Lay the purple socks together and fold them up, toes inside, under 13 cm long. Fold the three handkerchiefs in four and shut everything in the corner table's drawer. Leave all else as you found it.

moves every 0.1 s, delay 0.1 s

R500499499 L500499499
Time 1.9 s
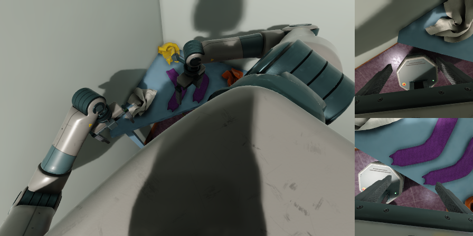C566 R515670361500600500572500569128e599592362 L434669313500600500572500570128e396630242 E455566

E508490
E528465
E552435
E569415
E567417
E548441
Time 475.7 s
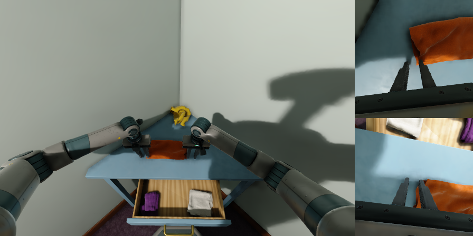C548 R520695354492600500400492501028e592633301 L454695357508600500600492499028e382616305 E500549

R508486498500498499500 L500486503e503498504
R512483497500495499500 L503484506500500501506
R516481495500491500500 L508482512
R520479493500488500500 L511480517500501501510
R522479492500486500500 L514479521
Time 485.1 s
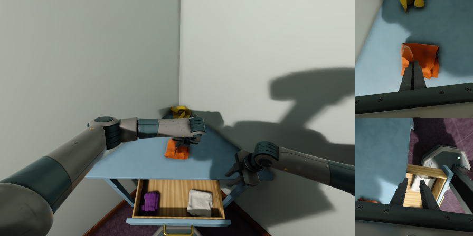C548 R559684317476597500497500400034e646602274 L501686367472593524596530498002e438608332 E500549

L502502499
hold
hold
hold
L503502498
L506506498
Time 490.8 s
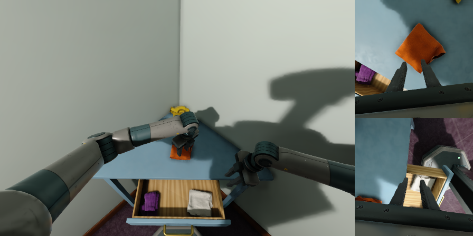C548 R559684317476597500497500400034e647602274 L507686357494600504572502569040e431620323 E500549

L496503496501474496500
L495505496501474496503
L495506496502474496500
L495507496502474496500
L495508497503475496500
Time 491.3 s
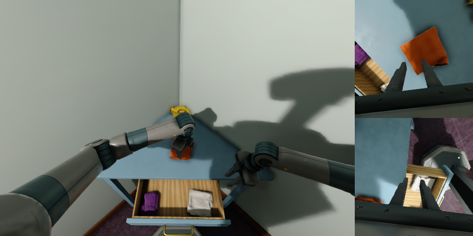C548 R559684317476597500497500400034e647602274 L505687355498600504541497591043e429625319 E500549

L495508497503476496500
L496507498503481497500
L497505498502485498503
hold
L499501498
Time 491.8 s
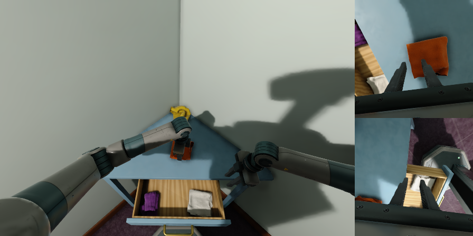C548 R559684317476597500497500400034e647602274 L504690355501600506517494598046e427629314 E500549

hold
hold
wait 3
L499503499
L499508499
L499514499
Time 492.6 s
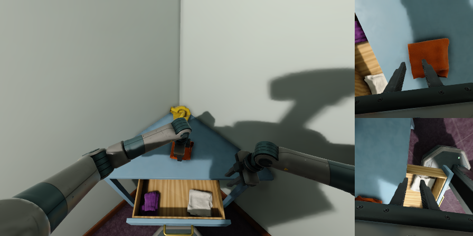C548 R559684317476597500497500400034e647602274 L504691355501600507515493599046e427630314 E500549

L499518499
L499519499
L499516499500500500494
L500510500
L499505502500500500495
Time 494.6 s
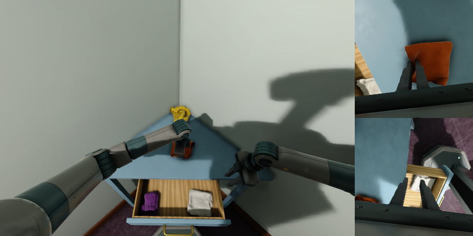C548 R559684318476597500497500400034e647602274 L505698359501600507515493599009e429630314 E500549

L499502503
hold
L499502501
hold
L499502500501500500500
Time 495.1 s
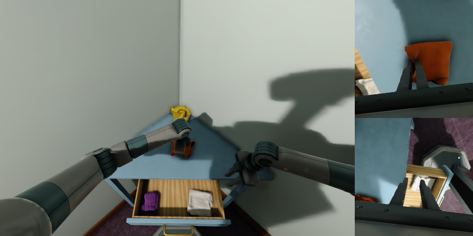C548 R559684318476597500497500400034e647602274 L505698360501600506515493599009e430629315 E500549

L498499498502500500500
L498495496504499500500
L497492494505499499500
L497490493506498499500
L497491495
hold
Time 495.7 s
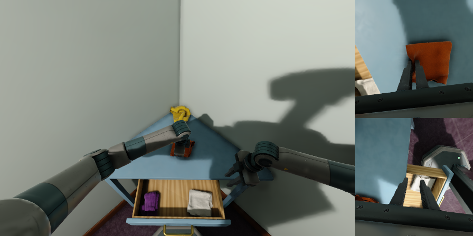C548 R559684317476597500497500400034e647602274 L504696359502599512513488598009e426630313 E500549

L499497499501500500500
hold
L500499499
hold
hold
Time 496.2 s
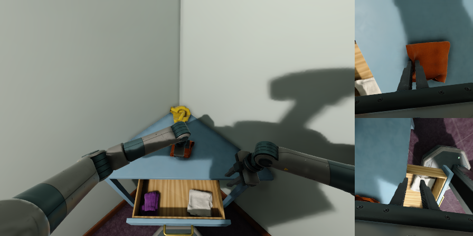C548 R559684317476597500497500400034e647602274 L504695359502599513513486598009e426630313 E500549

L498499496
L497499493
L495499488499499499500
L493499482498498499500
L491499476497497499500
L490499471497497499500
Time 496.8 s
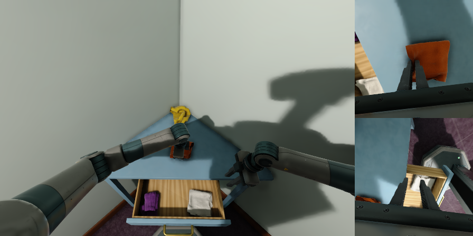C548 R559684317476597500497500400034e647602274 L503695355502599513512487598009e423632311 E500549

L489498467496497498500
L488498464496497498500
L488499463496497498500
L489499462497497498500
L489499463498497498500
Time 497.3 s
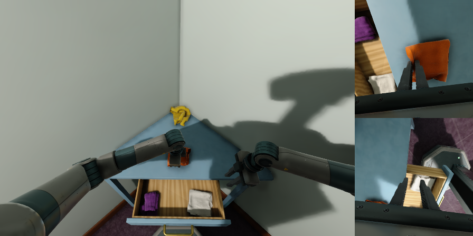C548 R559684317476597500497500400034e647602274 L499695342504600508507491599009e417635305 E500549

L490499463498497498500e479502489
L491500464499498498500e480501490
L492502465499498498500
L493505466499498498500
L494507468499499498500
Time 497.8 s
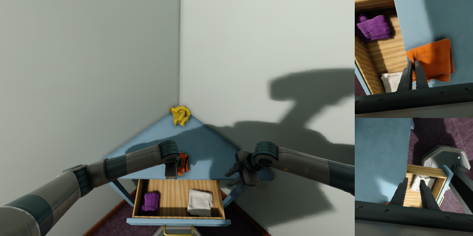C548 R559684318476597500497500400034e647602274 L495695329507600507504493600009e409637300 E500549

L495510471500499498500
L496513473500500497500
L497517477
L498520479
L498522482499500499500
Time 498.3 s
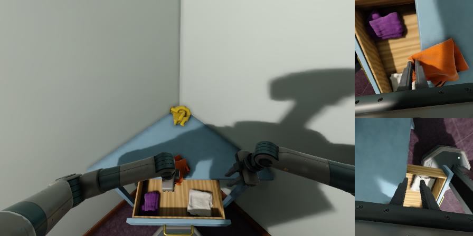C548 R559684318476597500497500400034e647602274 L494700318510599506503493600009e405640293 E500549

L499524483
L499525485498500499500
L499526485497500499500
L499527485496500500500
L499526485496500500500
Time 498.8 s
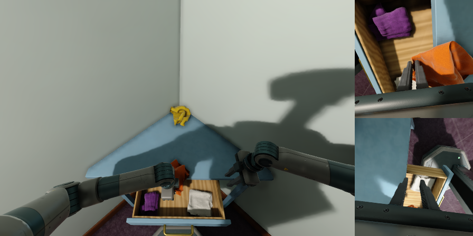C548 R559684318476597500497500400034e647602274 L494710312511599504503496600009e405642288 E500549

L499523485497500500500
L499519487497500500500
L499512491
hold
L499502498
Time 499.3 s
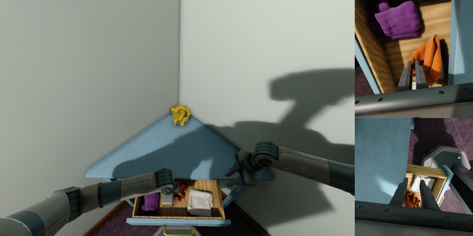C548 R559684318476597500497500400034e647602274 L494718308510599500503500600009e405644285 E500549

hold
hold
hold
hold
hold
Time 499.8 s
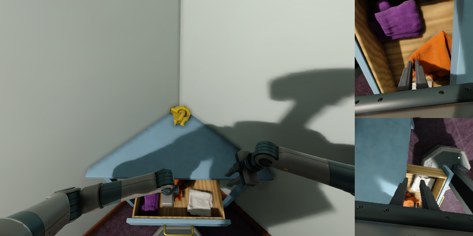C548 R559684318476597500497500400034e647602274 L494718308510599499503500600009e405644285 E500549

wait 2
L499500496500499500500
L499501492500497500500
L500502486500494500500
L500503480500491500500
L500504477500490500500
L499504476501489500500
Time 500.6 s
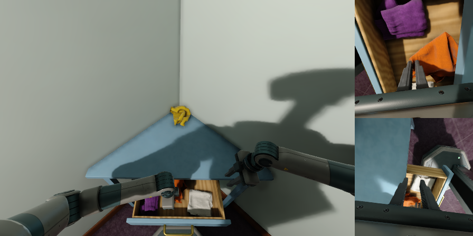C548 R559684318476597500497500400034e647602274 L494719303510599500496501600009e405646281 E500549

L499503479500491500500
L499502483500493500500
hold
hold
L500500497500499499500
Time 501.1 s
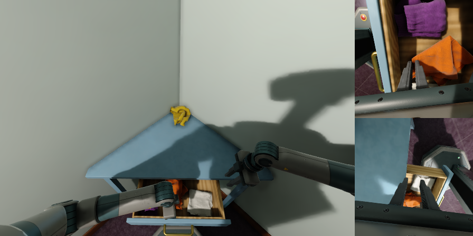C548 R559684318476597500497500400034e647602275 L493720297510600501486500599009e405648275 E500549

hold
hold
L499499499
L499498500
L499495502
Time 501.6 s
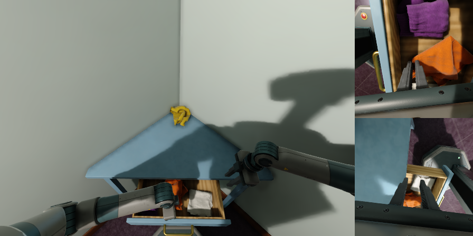C548 R559684318476597500497500400034e647602275 L493720297511599501485500599009e404648275 E500549

L500490504500501500500
L500481507500502500500
L501473510500503499500
L501465514500503499500
L501460517500504498500
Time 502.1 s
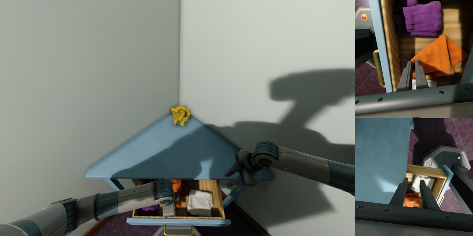C548 R559684318476597500497500400034e647602275 L494713300511599501488500599009e404646279 E500549

L502457518500504498500e499491520
L502455518501504498500
L503455518501504497500
L503454518501504497500
L503453518501504496500
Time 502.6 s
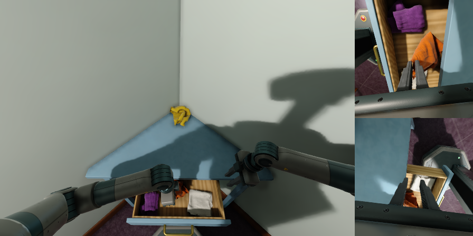C548 R559684318476597500497500400034e647602274 L495696307515599501493500600009e404642287 E500549

L503451519502504496500
L503451521502505496500
L503450523503505496500e498478534
L504451525504505496500e496472539
L503451528505505496500e495471538
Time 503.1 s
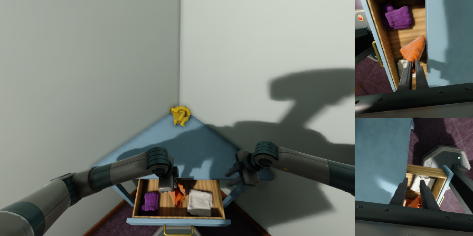C548 R559684318476597500497500400034e647602274 L497677315520598503499497600009e403635298 E500549

L503453530507505496500e496473534
L503453533508505496500
L502454534509504496500
L502454536510504497500
L501454538510504498500
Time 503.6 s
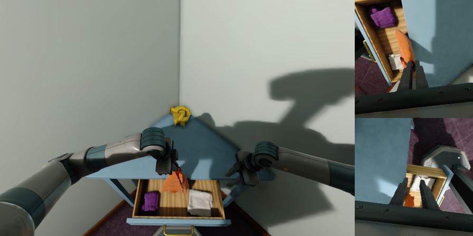C548 R559684318476597500497500400034e647602274 L498659328526596512505486599009e403625310 E500549

L501454540511504498500
L500452542511504499500
L500451544512503499500
L500453543512503499500
L500457539511502499500
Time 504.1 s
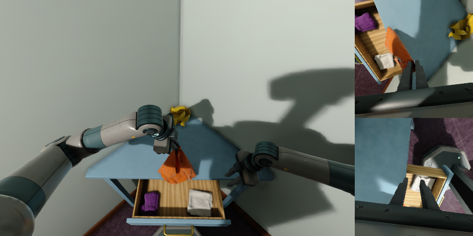C548 R559684317476597500497500400034e647602274 L499641345528593525509472595009e403614321 E500549

L500465532509502499500
L500474523507501499500
L499483514505501499500
hold
hold
